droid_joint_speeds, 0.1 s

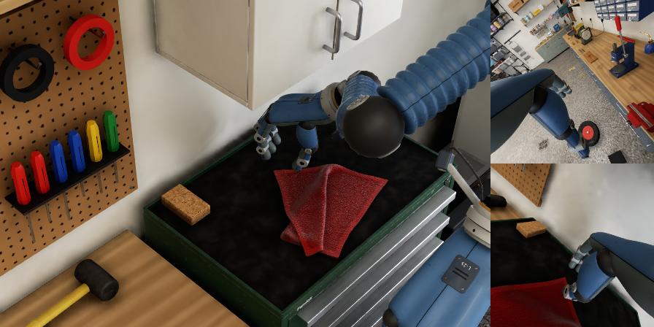R joints 75 8 -45 123 -1 61 84, 232 -767 61, 4 -12 -99, 28 -95 13, 56, tips 27 34 198, 37 116 200, 7 116 199, -22 116 194. L joints 126 4 52 85 92 52 -99, 770 -57 460, 0 0 -100, -100 0 0, 154, tips 26 17 196, 37 -167 198, 7 -168 200, -22 -169 194. Torso joints 614. Camera 1415 229 1418, -54 -51 -67, -70 72 1

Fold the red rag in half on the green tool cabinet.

[0.13, 0.13, 0.04, -0.14, -0.30, -0.23, 0.11, 0.63, 0.000, 0.000, 0.000, 0.000, 0.000, 0.000, 0.000, 0.000, 0.000, 0.000, 0.000, 0.000, 0.00, 0.00, 0.00, 0.00, 0.00, 0.00, 0.00, 0.00, 0.000, 0.000, 0.000, 0.000, 0.000, 0.000, 0.000, 0.000, 0.000, 0.000, 0.000, 0.000, 0.000]
